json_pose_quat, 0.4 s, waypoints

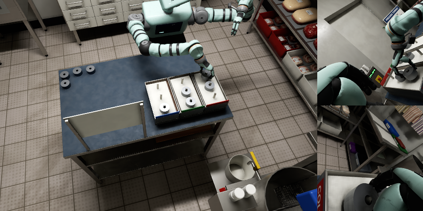R 624 127 960, 0 1 -100, 71 71 1, 47, tips 13 9 105, 18 69 105, 3 68 105. L 471 311 1117, 38 -22 -90, -78 45 -44, 24, tips 12 -21 105, 18 -57 105, 4 -57 105. Base. Camera 1411 -333 2075, -49 10 -87, 20 98 0
{"right": {"position": [0.624, 0.127, 0.960], "rotation": [0.002, -0.384, -0.923, -0.006], "gripper": 0.047, "thumb": [0.013, 0.009, 0.105], "index": [0.018, 0.069, 0.105], "middle": [0.003, 0.068, 0.105]}, "left": {"position": [0.471, 0.311, 1.117], "rotation": [0.114, -0.486, 0.845, -0.193], "gripper": 0.024, "thumb": [0.012, -0.021, 0.105], "index": [0.018, -0.057, 0.105], "middle": [0.004, -0.057, 0.105]}, "base": [0.000, 0.000, 0.000]}

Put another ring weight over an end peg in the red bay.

{"right": {"position": [0.624, 0.126, 0.951], "gripper": 0.032, "thumb": [0.014, 0.040, 0.098], "index": [0.017, 0.048, 0.101], "middle": [0.005, 0.057, 0.103]}, "left": {"position": [0.471, 0.312, 1.117], "thumb": [0.013, -0.022, 0.105]}, "base": [0.000, 0.000, -0.001]}
